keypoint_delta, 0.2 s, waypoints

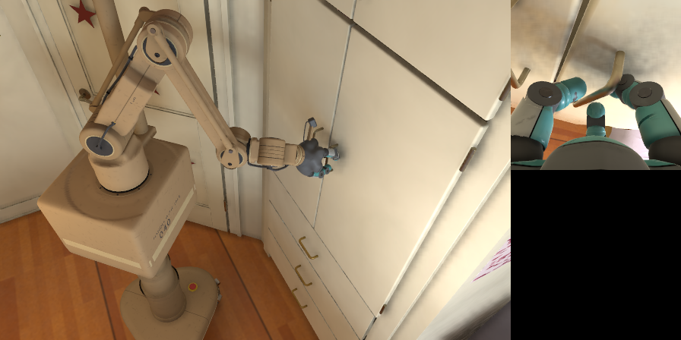R 210 867 821, 79 50 35, 40 0 -92, 27, tips 0 -23 120, 21 12 121, -21 12 121. Camera 2171, 0 74 67, 100 1 0

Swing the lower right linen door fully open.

R500500500509500481492500519t500507496i489494495m511494495
